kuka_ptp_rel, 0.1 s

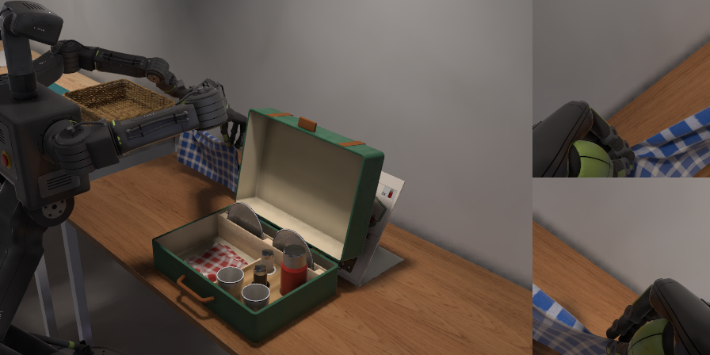R joints 103 24 -109 83 68 -61 70, 616 -86 196, -1 1 -100, 100 -2 -1, 0, tips 15 35 125, 22 48 125, 3 50 126, -13 47 122, -28 49 109. L joints 99 33 -102 86 65 -62 61, 618 147 200, 0 1 -100, -100 1 0, 0, tips 14 -42 124, 21 -49 125, 3 -50 127, -13 -47 122, -28 -49 109. Torso joints 434. Base. Camera -541 -1508 1021, 60 65 -46, 74 -67 1

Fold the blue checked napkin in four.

R: PTP_REL {A1 -0.08, A2 0.24, A3 -0.32, A4 1.08, A5 -1.24, A6 0.07, A7 1.28}
L: PTP_REL {A1 -0.27, A2 0.28, A3 -0.18, A4 0.83, A5 -0.95, A6 0.20, A7 0.93}
